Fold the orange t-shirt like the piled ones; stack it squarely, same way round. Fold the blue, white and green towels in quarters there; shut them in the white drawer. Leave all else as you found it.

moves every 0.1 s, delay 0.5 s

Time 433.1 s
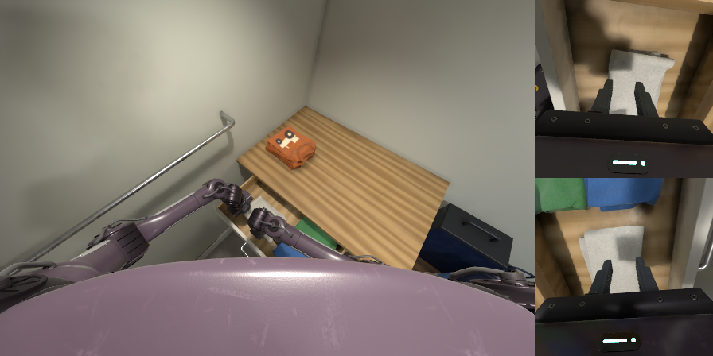C558 R500703309514598515434520428034e564623251 L474703332514598515567480572032e413609270 E500558

hold
L501499498
hold
hold
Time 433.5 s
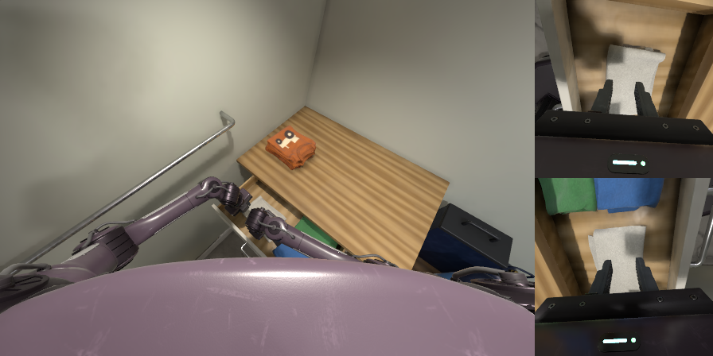C558 R500697308516597517434524429034e567622252 L474697332516597518566476571034e409608268 E500558

hold
R507493497501500500503 L500494494502500498496
R515486493501499499508 L499489489504500496493
R520483490500498499500 L498488485505500495500
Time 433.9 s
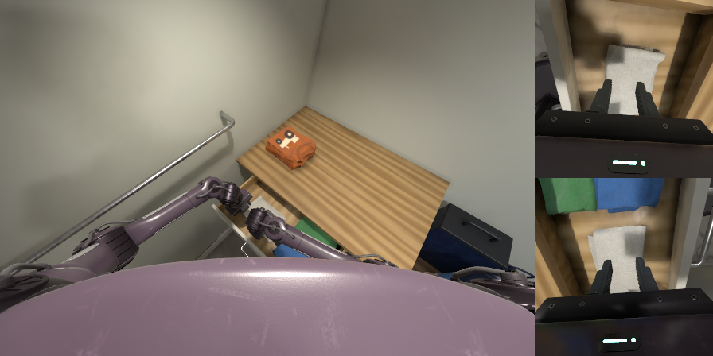C558 R500697308516597517434524429034e567622252 L475697332516597518566476571035e409608268 E500558

R522481490500498499514 L499487482506500495500
R525480491501498499500 L499487480506500495500
R527479492501498500512 L498489479506500494492
R529477493500497500500 L499491477507500494500
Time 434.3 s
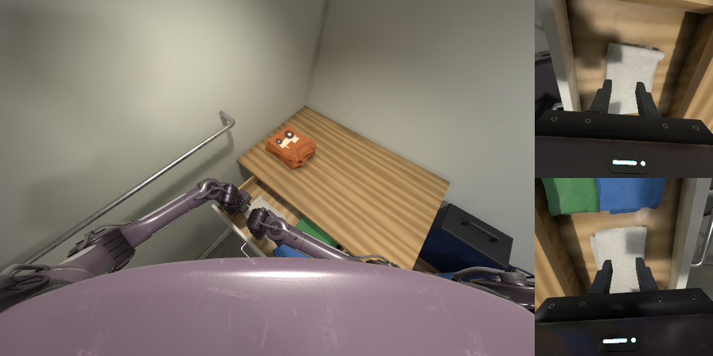C558 R502695307516597518434524429034e568622251 L474695330518596520565473571035e408608266 E500558

R530476495500497500507 L500494474507500494494
R530476498500497500500 L500497471507500493500
R530476501500497499507 L500500469507501493495
R530475503501497500500 L500503467507500494500
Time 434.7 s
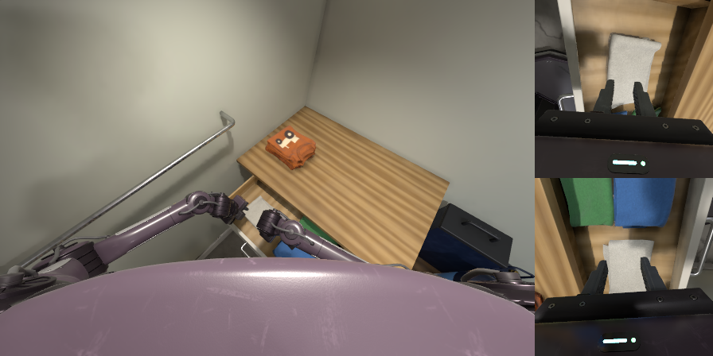C558 R512686303517597519437526427054e578620247 L473690323525593528563462568021e398605258 E500558

R531475506501497501507 L500505466507500494492
R532476507501497501500 L501507465506500495500
R532477507501496501506 L503509466506500495500
R532477508501496501500 L505510470506500495500
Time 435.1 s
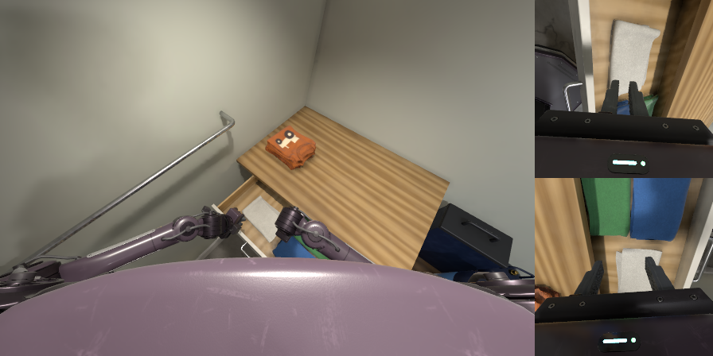C558 R525675302515597520441525424068e587618237 L473688311534586537558449563009e389599248 E500558

R532477510501496502506 L507512474505500495500
R532478511501496502500 L509517477504500496500
R531480511501497502505 L510522479504500497500
R530481511501497502500 L510524483504500497500
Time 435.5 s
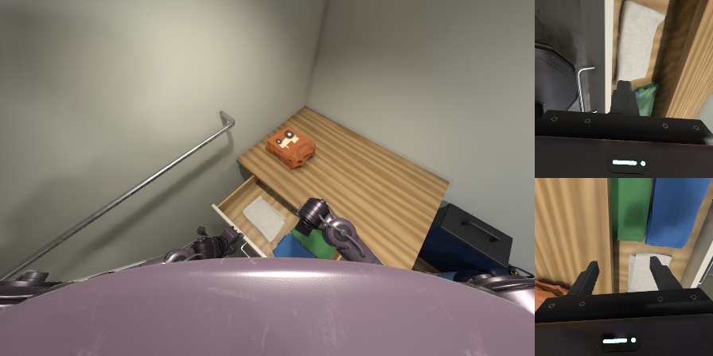C558 R541663306512597522445525420082e585616219 L473691294543578546553438557000e384595237 E500558

R527483510501497502500 L508523487503500498500
R516490506e482503509 L504514493
Re508501501
Re517500498 L500500499500500500500
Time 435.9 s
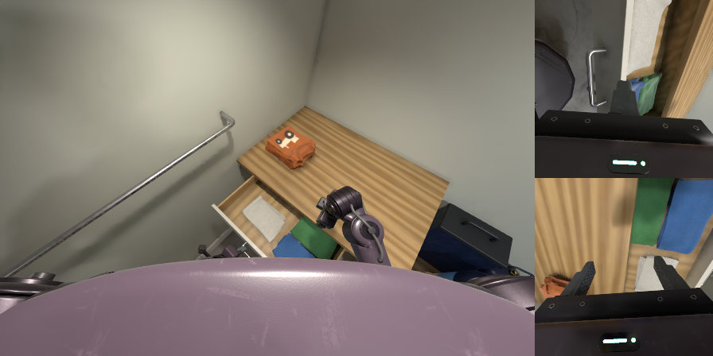C558 R554655310508597524449524418093e570618211 L477697285547573550550431553000e387598233 E500558

Re517500498
R505496501501499501504e506501503 L502504500
R515491506501498502500e485504513 L505511502
R520488509500498502507 L508515505
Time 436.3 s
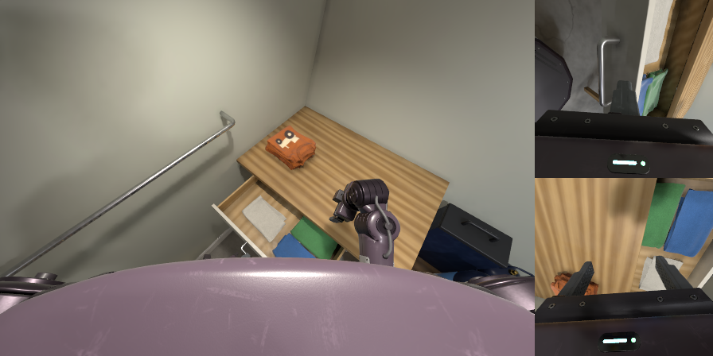C558 R563649313504597525451524416093e552620213 L479705281549569553548428551000e393604229 E500558

R520488509500497502500 L511515508
R515491506501498502500 L511510507
R508496502 L506504503
hold
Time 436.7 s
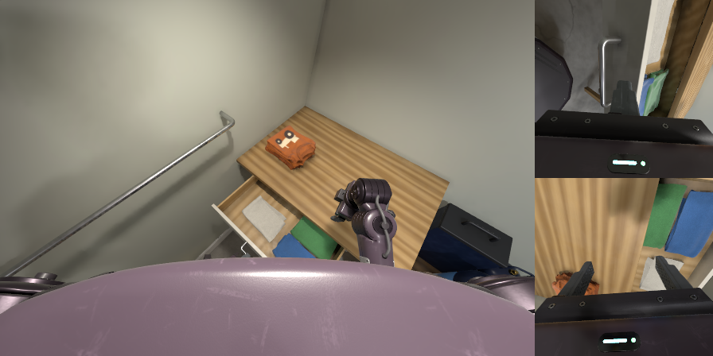C558 R565648314503597525452524416093e557620213 L480707281549569553548428551000e394605230 E500558

hold
hold
hold
R500500500
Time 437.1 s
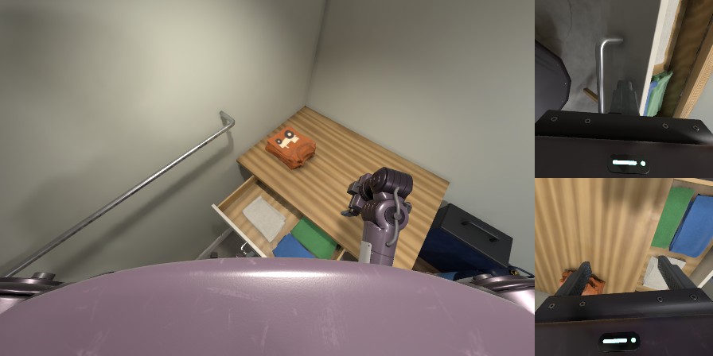C558 R572644317499597526454523414100e546622222 L484712284549569553548428551000e400610230 E500558

R499500500 L500500500
L499500500
hold
hold
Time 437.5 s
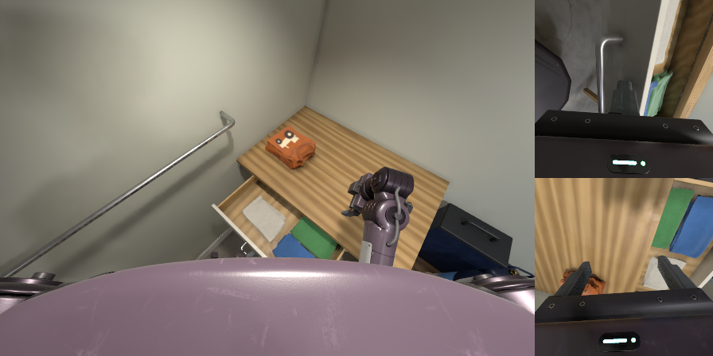C558 R572644318500597526453523414100e546622223 L484712284549569553548428551000e400610231 E500558

hold
L504500503
L508500507
L509499509
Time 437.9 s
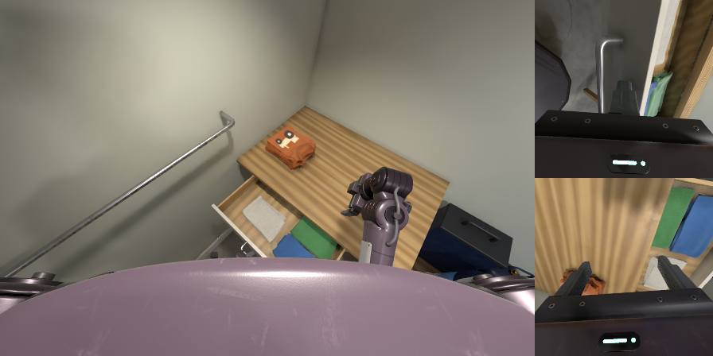C558 R572644318500597526454523414100e547622223 L483712284549570553548428551000e400610231 E500558

L510499510
L513499513
L515499515
L515499515
L516499516
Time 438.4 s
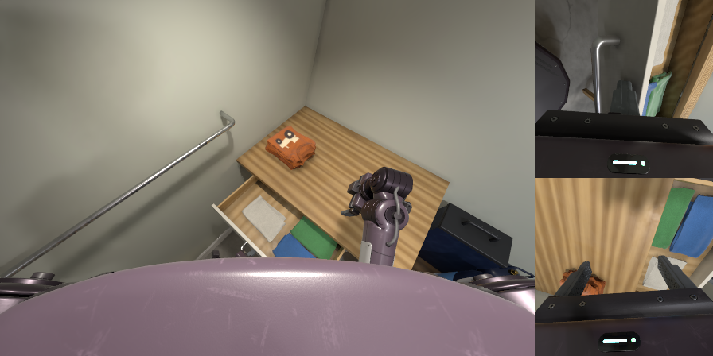C558 R572644318500597526454523414100e547622223 L485712286549569553548428551000e401611232 E500558

L517499516
R501500499 L517499516
L517499517
L518499518
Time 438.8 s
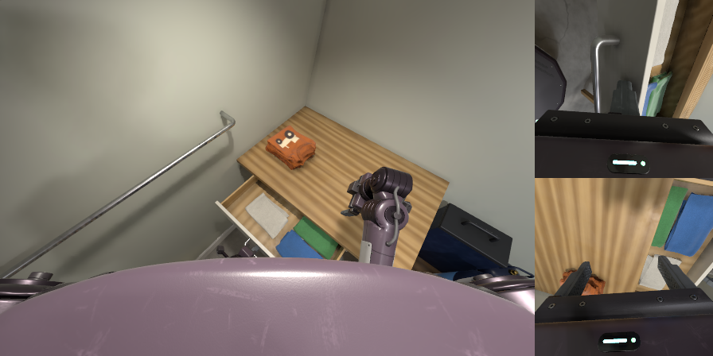C558 R572644318500597526454523414100e547622223 L489712291549570553548428551000e404613234 E500558

L519499518
L519499518
L519499518
L519499518
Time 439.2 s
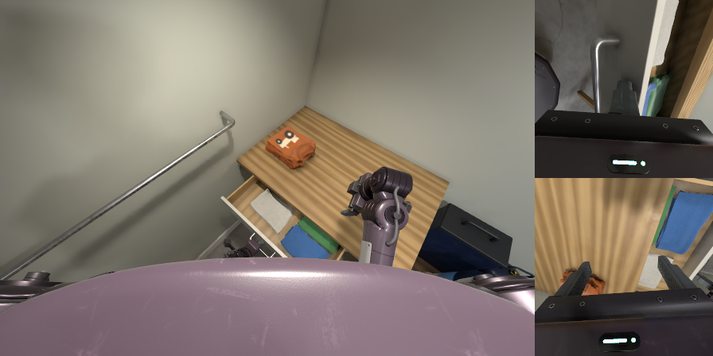C558 R572644318500597526454523414100e547622223 L496712298548570553548428551000e409616237 E500558

L519499518
L519499518
L519499518
L519499518
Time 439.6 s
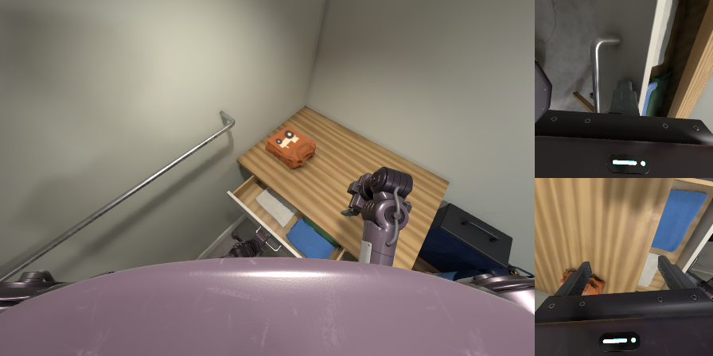C558 R572644318500597526454523415100e547622223 L503712305548570553548428551000e414618242 E500558

L519499517
L518499517
L518499516
L517499516
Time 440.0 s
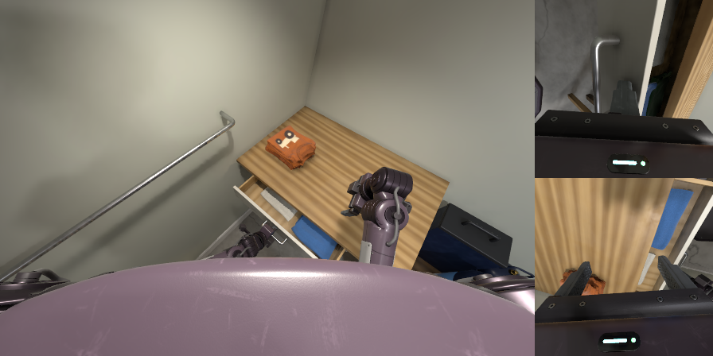C558 R572644318500597526454523415100e547622223 L510712313548570553548428551000e421620246 E500558

L517499515500500499500
L516499514
L515499513
L515499512
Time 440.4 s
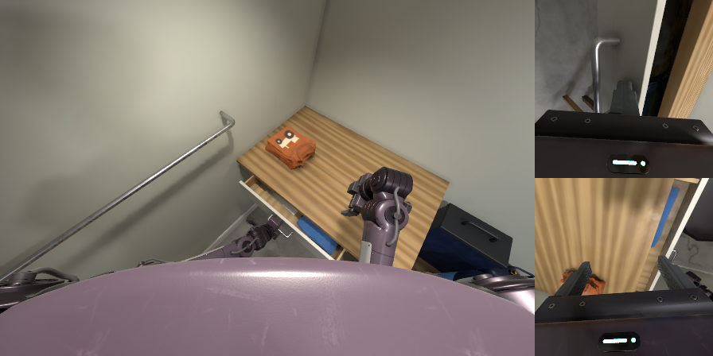C558 R572644318500597526454523414100e547622223 L517712321548570553548428551000e429622251 E500558

L514499512
L513499511
L511499509
L510499507
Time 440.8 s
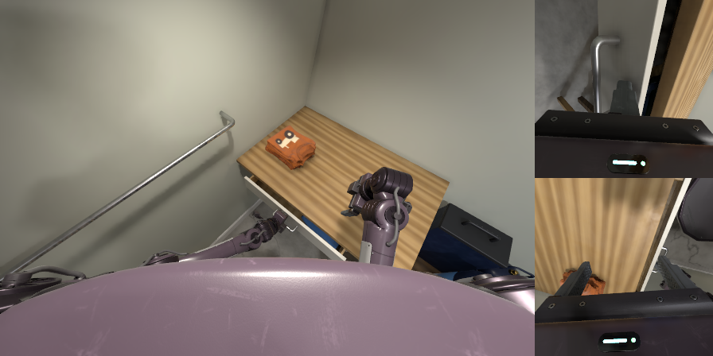C558 R572644318500597526454523415100e546622223 L523712328548570553547428551000e437622256 E500558

L507499504
hold
hold
L503499500
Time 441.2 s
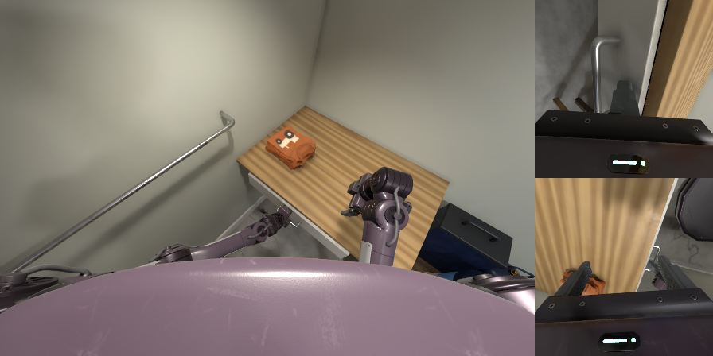C558 R572644318500597526453523414100e546622222 L529712334548570553547428551000e444621261 E500558

L504499501
hold
L505499502
hold
L506499503
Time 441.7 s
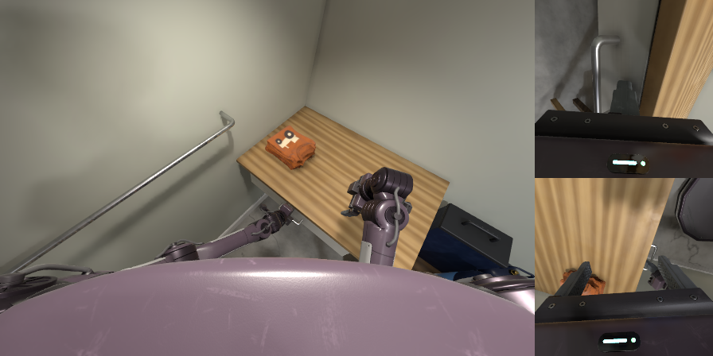C558 R572644318500597526453523414100e546622222 L530712335548570553547428551000e446620262 E500558

hold
hold
L501496498
L496492493
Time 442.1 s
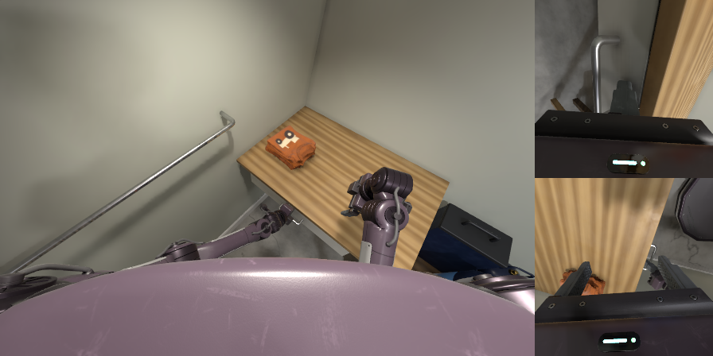C558 R572644318500597526454523415100e547622223 L531712336548570553547428551000e447620262 E500558

L490489487
L485488483500500500510
L484485481500500500509
L484482481500500500527
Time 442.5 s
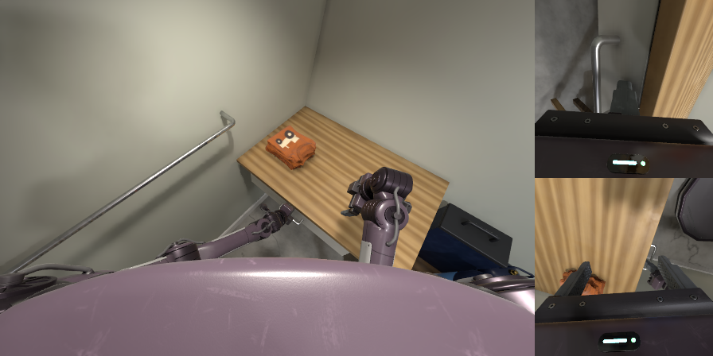C558 R572644318500597526454523415100e547622223 L531712336548570553547428551000e447620262 E500558

L485480482500500501500
L487479481499500501540
L488477481498500501537
L489476482498500502540
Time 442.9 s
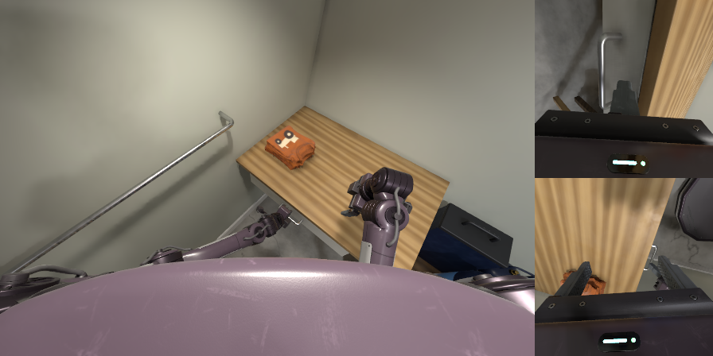C558 R572644317500597526453523414100e546622222 L526707330548570553547428551000e437621257 E500558

L490475482498500502500
L491475484498500502527
L492477485497500503500
L493478485496500503515
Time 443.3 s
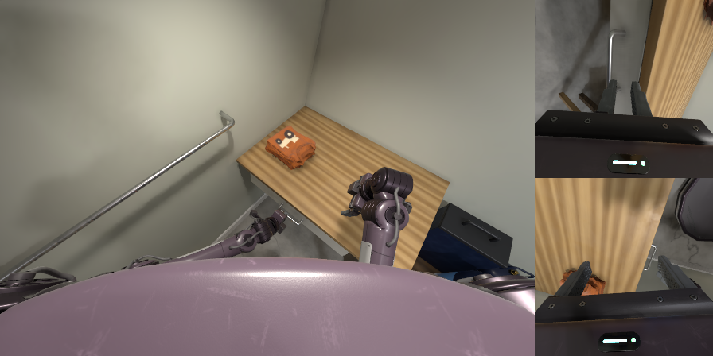C558 R572644318500597526453523414100e546622222 L520698321548571552548430552028e425621252 E500558

L495478487497500503500
L496479488497500503510
L497482489497500503500
L498485492497500503500
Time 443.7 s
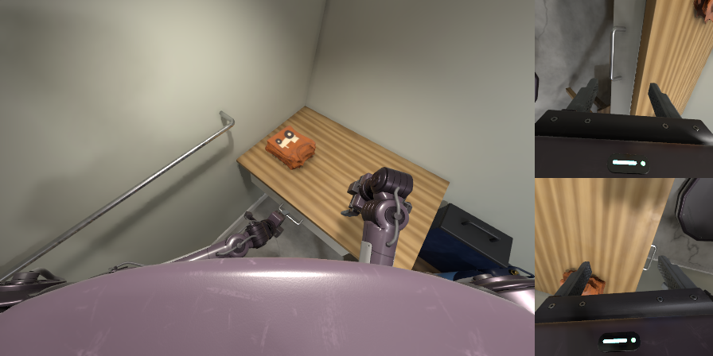C558 R572644318500597526453523414100e546622222 L515687314545575549551433555077e416618248 E500558

L499492495
hold
hold
hold
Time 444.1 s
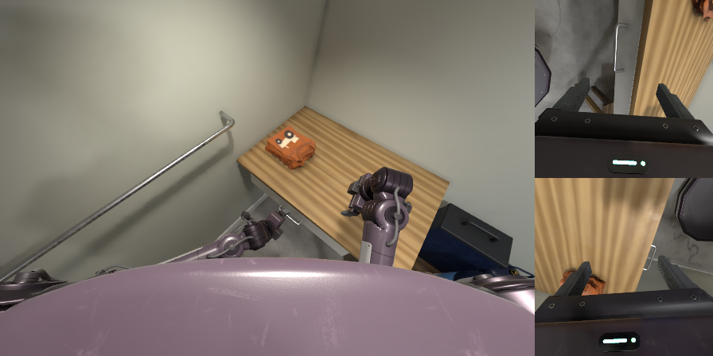C558 R572644318500597526453523414100e546622222 L513678309541579545554439558100e411616246 E500558

hold
hold
hold
hold
